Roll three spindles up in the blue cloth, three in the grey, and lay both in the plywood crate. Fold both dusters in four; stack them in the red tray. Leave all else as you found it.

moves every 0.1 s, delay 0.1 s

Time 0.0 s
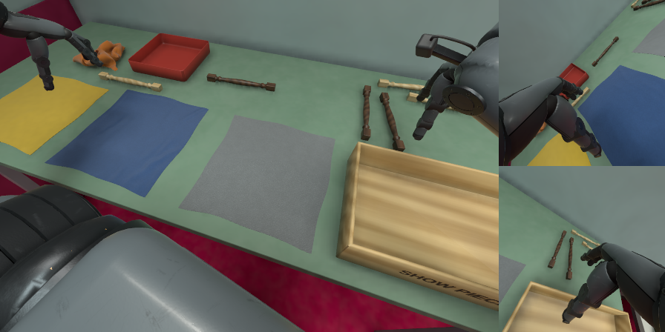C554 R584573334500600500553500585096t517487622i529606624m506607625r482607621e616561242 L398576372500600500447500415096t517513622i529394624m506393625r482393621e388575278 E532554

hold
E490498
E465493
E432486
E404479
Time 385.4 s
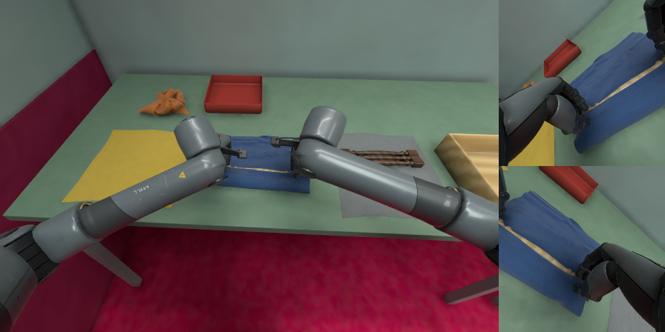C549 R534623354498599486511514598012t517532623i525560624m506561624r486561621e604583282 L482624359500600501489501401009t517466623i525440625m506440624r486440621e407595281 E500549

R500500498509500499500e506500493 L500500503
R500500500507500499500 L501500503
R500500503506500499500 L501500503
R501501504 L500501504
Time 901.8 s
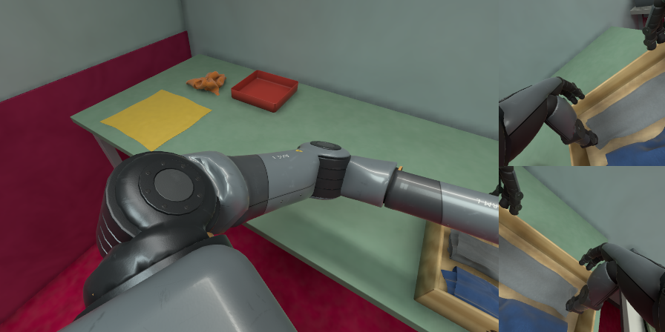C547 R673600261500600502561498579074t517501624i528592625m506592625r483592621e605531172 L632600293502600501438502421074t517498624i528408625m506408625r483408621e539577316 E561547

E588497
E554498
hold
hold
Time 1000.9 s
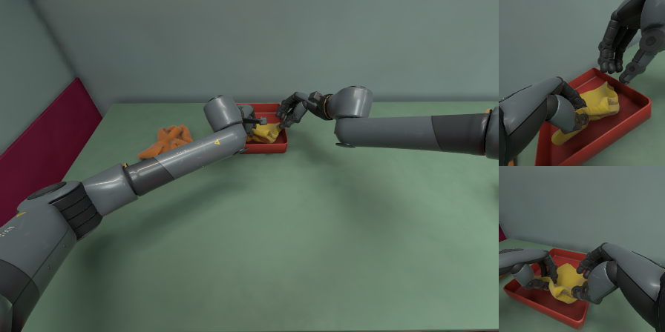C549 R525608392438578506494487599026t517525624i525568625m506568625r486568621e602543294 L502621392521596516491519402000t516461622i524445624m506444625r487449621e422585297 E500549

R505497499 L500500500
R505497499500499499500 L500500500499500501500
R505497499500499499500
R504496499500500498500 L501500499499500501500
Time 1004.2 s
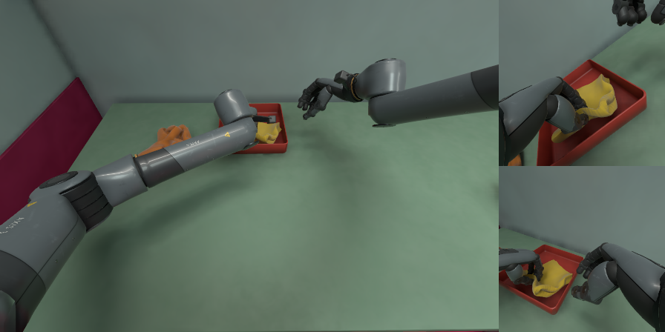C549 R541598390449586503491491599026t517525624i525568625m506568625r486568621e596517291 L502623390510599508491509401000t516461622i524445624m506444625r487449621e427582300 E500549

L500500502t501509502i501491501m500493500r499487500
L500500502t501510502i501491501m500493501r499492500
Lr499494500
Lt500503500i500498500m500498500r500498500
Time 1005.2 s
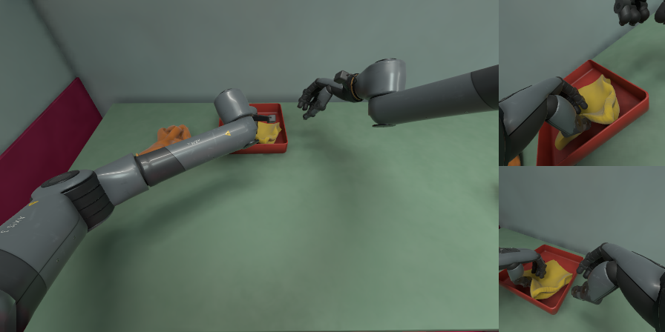C549 R541598390449586503491491599026t517525624i525568625m506568625r486568621e596517291 L502623391510599508491509401019t517471624i525435625m506435625r486436621e428582301 E500549

L501494501495500502500
L501493500494500503500
L501492499493501503500
L501492498493501503500
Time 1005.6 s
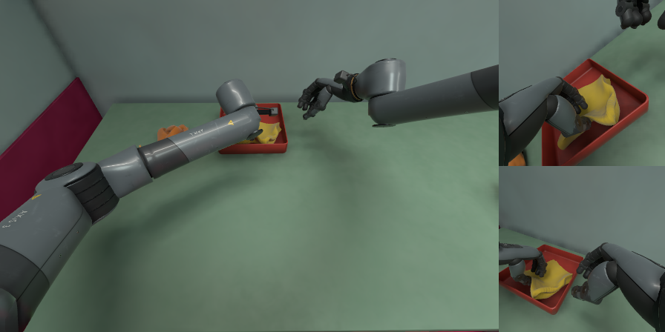C549 R541598390449586503491491599026t517525624i525568625m506568625r486568621e596517291 L502621391507600500491501400019t517471624i525435625m506435625r486436621e431579303 E500549

L501492497493500504500
L501492496493500504500e507486506
L500493495494500503500
L499493494495500502500
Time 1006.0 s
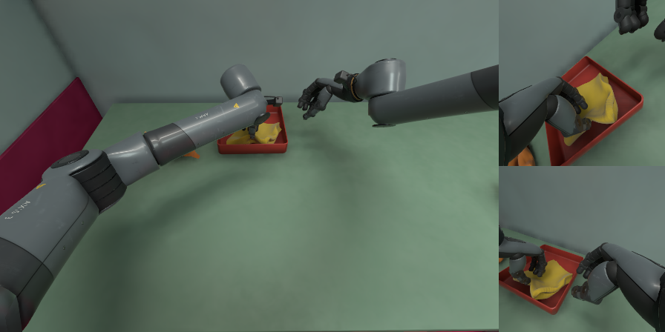C549 R541598390449586503491491599026t517525624i525568625m506568625r486568621e596517291 L502617390501599490490490401019t517471624i525435625m506435625r486436621e434574306 E500549

L500493493496501502500
L500493493497501502500
L499493492
L496492491
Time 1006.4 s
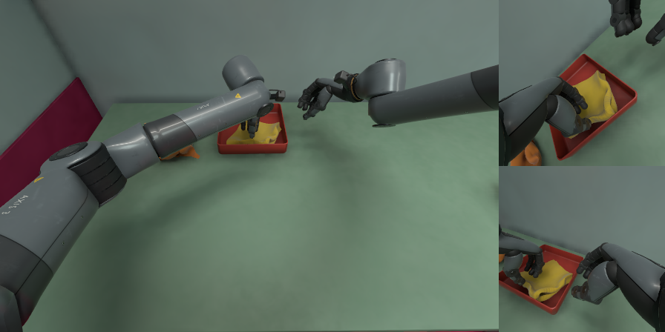C549 R541598390449586503491491599026t517525624i525568625m506568625r486568621e596517291 L502615387498599483490483402019t517471624i525435625m506435625r486436621e435572307 E500549

L493491490501500500500
L490489489503500500500
L486486489504500499500
L482485489504500499500
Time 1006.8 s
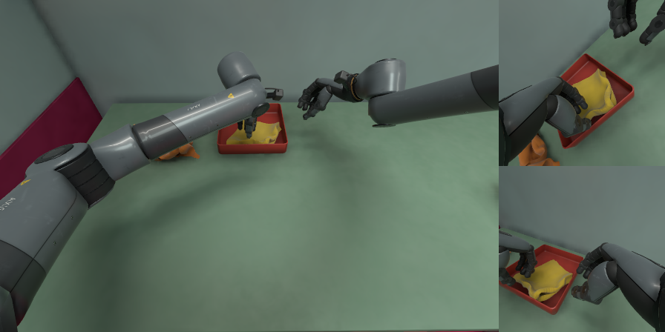C549 R541598390449586503491491599026t517525624i525568625m506568625r486568621e596517291 L500611382498599486490486402019t517471624i525435625m506435625r486436621e429572305 E500549

L481483489505500500500
L480483489505500500500
L480483489505500500500
L482485490505500500500
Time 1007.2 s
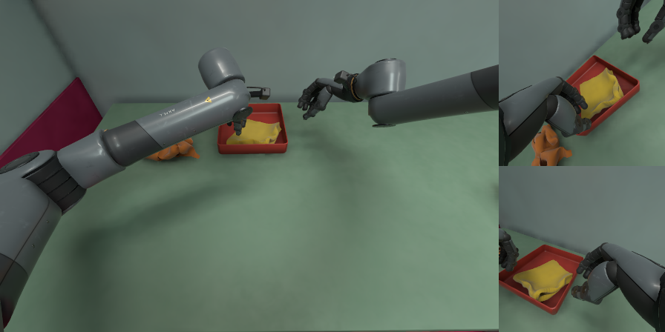C549 R541598390449586503491491599026t517525624i525568625m506568625r486568621e596517291 L491604378499600493490493401019t517471624i525435625m506435625r486436621e418573302 E500549

L485487492504500500500
L490491494502500499500
L494494496501500500500
hold
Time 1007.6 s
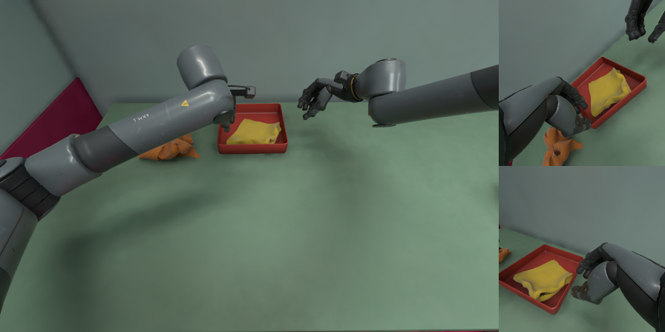C549 R541598390449586503491491599026t517525624i525568625m506568625r486568621e596517291 L485598375500600500490500401019t517471624i525435625m506435625r486436621e410572298 E500549

L500500500500500500500
L500500500
hold
R499500499t500498500i500502500m500502500r500502500 Lt500502500i500498500m500498500r500497500
R495500499500500499500t500492500i501508500m500508500r499508500 L496500500t500508500i501492500m500492500r499491500
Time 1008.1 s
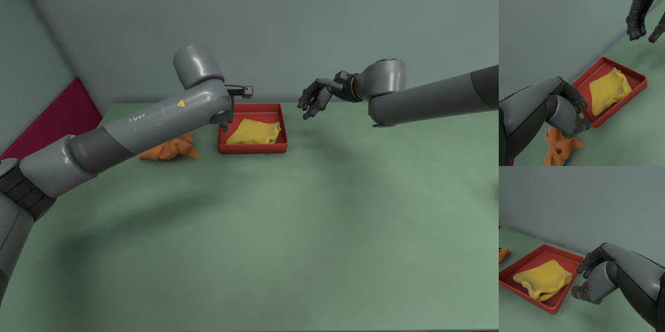C549 R541598390449586503491491599026t517525624i525568625m506568625r486568621e596517291 L484597374500600500490500400019t517471624i525435625m506435625r486436621e410572297 E500549

R490500499500500498500t500492500i501509500m500508500r499509500 L490501500500499500500t500512500i501488500m500488500r499489500
R480501498500499496500m500506500 L480502501r499490500e486497492
R472502497500499494500r500502500 L470502502500499500500
R465502496500499492500 L462502502500498500500r500498500
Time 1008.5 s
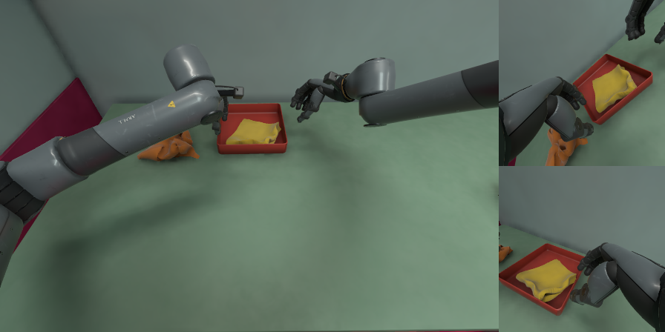C549 R534599389453588502489492599043t517518624i526577625m506577625r485577621e594517292 L478598374500600500491500400042t517482624i526424625m506424625r485424621e406572295 E500549

R461502495500499491500 L459504501
R460502495500499491500 L457503501500498500500
R460502496500499491500 L457503501
R460503496500499491500e467493511 L458503501500498500500
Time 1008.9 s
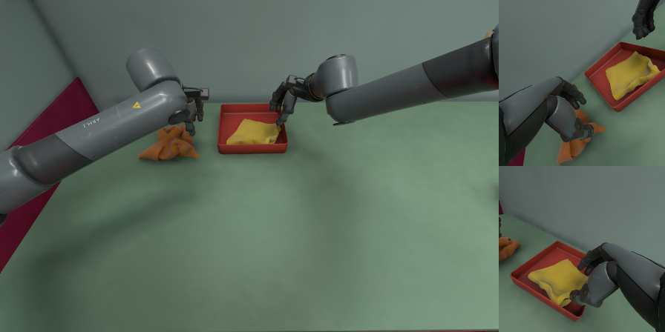C549 R518600387465593502487493599043t517517624i526577625m506577625r485577621e585514297 L460599375500600500494500400043t517483624i526423625m506423625r485423621e397571288 E500549

R460503496500499491500e471499511 L458503502e480492481
R459502496500499491500e473504511 L458503502500498500500
R460503496500499491500e473507511 L457504502500498500500
R460503495500499491500e468504509 L457503502500498500500
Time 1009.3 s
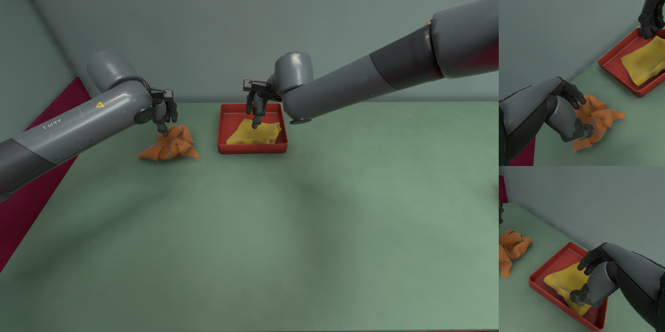C549 R501601386478597501485496599043t517517624i526577625m506577625r485577621e571513301 L441601376500600500496500400044t517483624i526423625m506423625r485423621e388568279 E500549

R460503496500499491500 L457503502500498500500
R459502496500499491500 L457503501500498500500
R460502496500499492500 L459504501500498500500
R464502496500499492500e462506501 L462503502
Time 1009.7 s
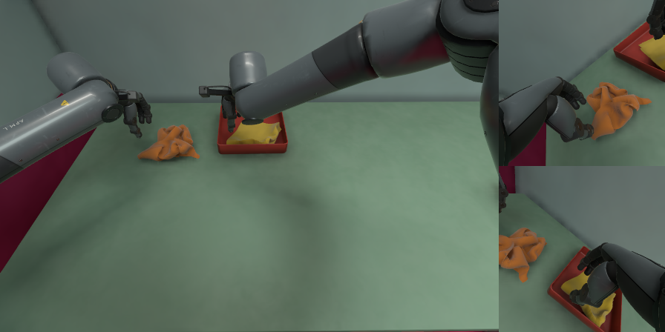C549 R484603384491600500483499599043t517517624i526577625m506577625r485577621e556515305 L422602377500600500499500400044t517483624i526423625m506423625r485423621e382565271 E500549

R470503497500499493500e466507500 L468502502500499500500
R478501498501499496500 L478502501
R487501498501500498500 L487500500
R495500499500500499500 L495500500500499501500
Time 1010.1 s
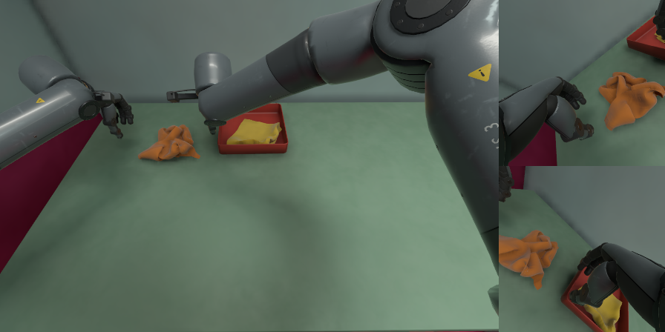C549 R472604383499600500482500598043t517517624i526577625m506577625r485577621e542518305 L410604377501600500500500400044t517483624i526423625m506423625r485423621e380563267 E500549

hold
hold
hold
hold
hold
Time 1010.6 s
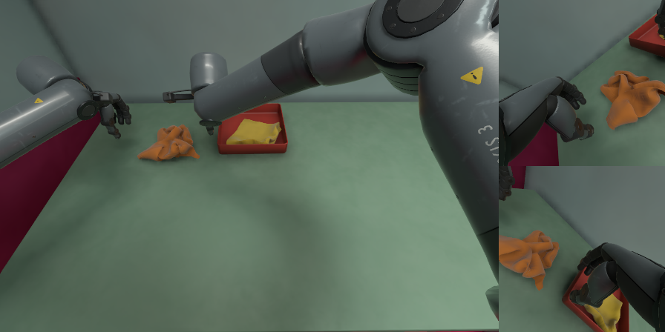C549 R471604382500600500482500598043t517517624i526577625m506577625r485577621e541519305 L409604377500600500501500400044t517483624i526423625m506423625r485423621e380563267 E500549

R501500501
hold
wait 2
R505498498t500495500i500504500m500505500r500505500 L503499499500502500500t500497500i500502500m500501500r500502500
R511496496500501501500t500489500i501510500m500510500r499510500 L508499499500504500500t500493499i500504499m500502499
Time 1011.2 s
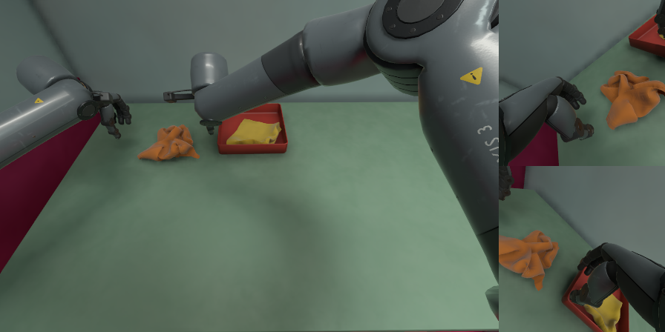C549 R471604383500600500482500598043t517517624i526577625m506577625r485577621e541519305 L409604377500600500501500400044t517483624i526423625m506423625r485423621e380563267 E500549

R520493494500501503500t500487500i501512500m500512500r499512500 L515499499500507500500t500497500i500501500m500501500
R528492491499501504500e528483495 L522500499500510500500t500501500m500501500
R535490489499501505500e534480492 L528500499500512500500i500499500
R539489488499502506500e540481489 L531500499500513499500
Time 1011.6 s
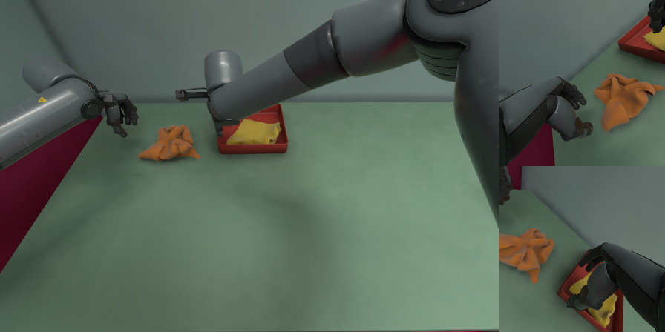C549 R479601380496600500483500599068t517505624i527589625m506589625r484589621e549513304 L415604377500600500491500400038t517479623i526425625m506424624r485425621e380564268 E500549

R541488487498502507500e543484487 L532500499500514499500
R540489486498502507500e549492487 L533501498500515500500
R538489486499502507500e552500487 L533502499500515500500
R538490486499502507500 L535504499500515500500
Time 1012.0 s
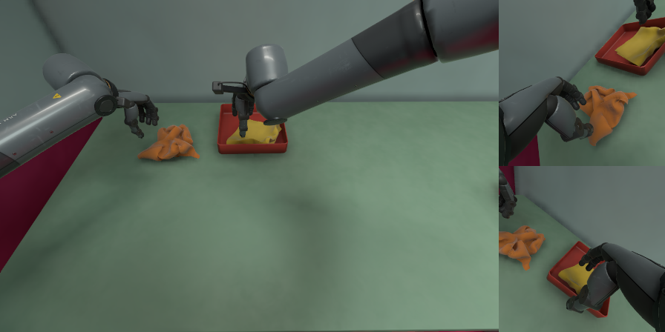C549 R496596374486599499486499599070t517503624i527590625m506590625r484590621e568507299 L429604376500600500470500405040t517481623i526425624m506425624r485425621e383565272 E500549

R537490486498503507500 L535504499500516500500
R537490486498503507500e542503478 L534506499500515500500
R536490486498503507500e544509475 L532508499500514499500
R536490485499503507500e541509472 L530512499500513499500
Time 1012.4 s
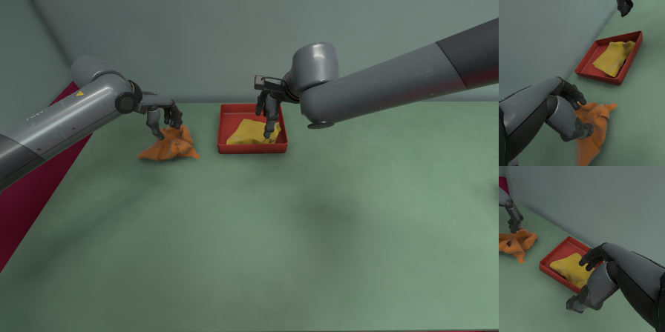C549 R512591368476597498490499599070t517503624i527590625m506590625r484590621e589508290 L444606376500600500449499414040t517481623i526425624m506425624r485425621e387568278 E500549

R535491485499503508500e538509469 L525516500501511500500
R532491485499503509500e535513469 L519521500501509500500
R527493486499503509500e529513471 L512525499500506499500
R521495488499503508500e521509475 L507524499500503499500
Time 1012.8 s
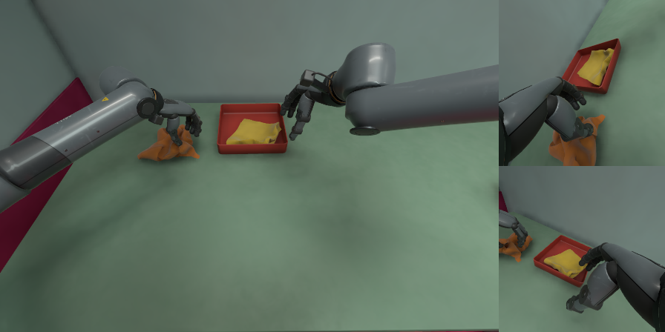C549 R527587362464593499495499600070t517503624i527590625m506590625r484590621e606513277 L455613376500600500435500424040t517481623i526425624m506425624r485425621e392572282 E500549

R515497491499502506500e514506481 L502522500500501500500
R510497494499502504500 L500517500
R506498497 L500512500
R503499498500501502500 L500507500
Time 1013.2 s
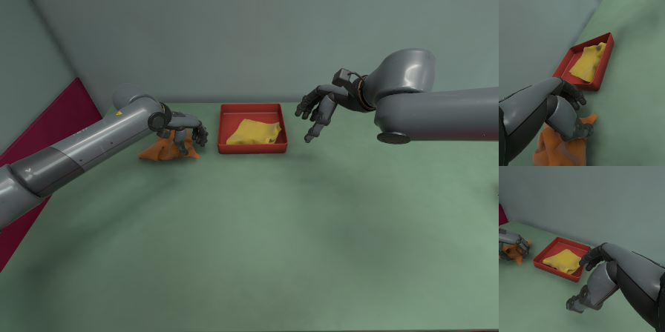C549 R534585358455589500499500600070t517503624i527590625m506590625r484590621e613516268 L457622376500600500432500426040t517481623i526425624m506425624r485425621e394576282 E500549

L500503500
hold
hold
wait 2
L499503501
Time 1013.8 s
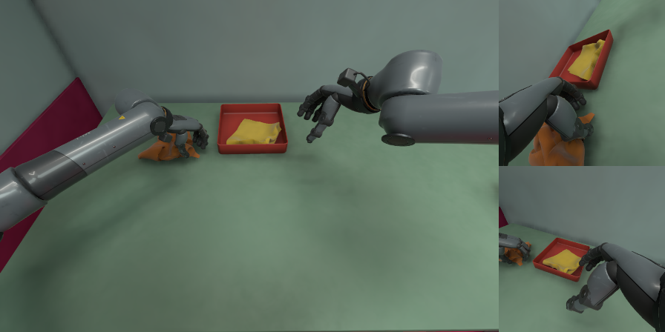C549 R535585357453588500500500600070t517503624i527590625m506590625r484590621e614517267 L457624376500600500433500426040t517481623i526425624m506425624r485425621e394577282 E500549

L498507501
L498509501
L498508502
hold
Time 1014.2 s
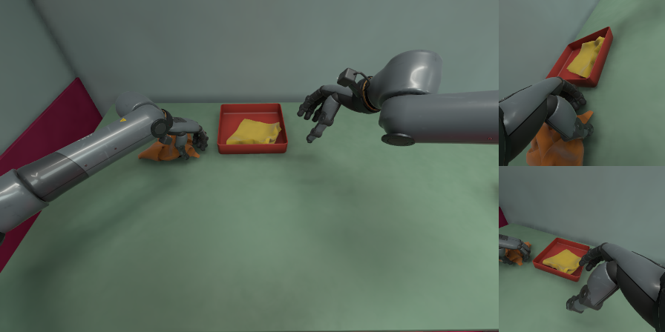C549 R535585357453588500500500600070t517503624i527590625m506590625r484590621e614517267 L457627376500600500433500426040t517481623i526425624m506425624r485425621e394578282 E500549

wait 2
L500500500
hold
L500501500
L500501500
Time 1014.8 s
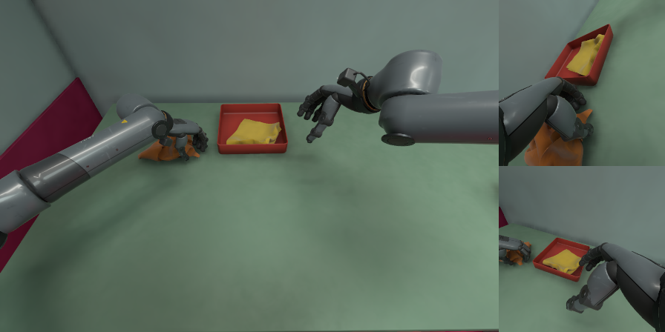C549 R535585357453588500500500600070t517503624i527590625m506590625r484590621e614517267 L456628377500600500433500426040t517481623i526425624m506425624r485425621e395578282 E500549

L500501500
L500501500
L500501500
L500501500
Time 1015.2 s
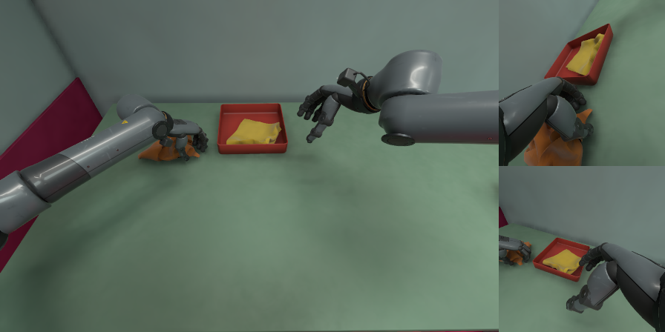C549 R535585357453588500500500600070t517503624i527590625m506590625r484590621e614517267 L456629377500600500433500426040t517481623i526425624m506425624r485425621e395579282 E500549

L500501500
L500501499
L500501499
L500501500
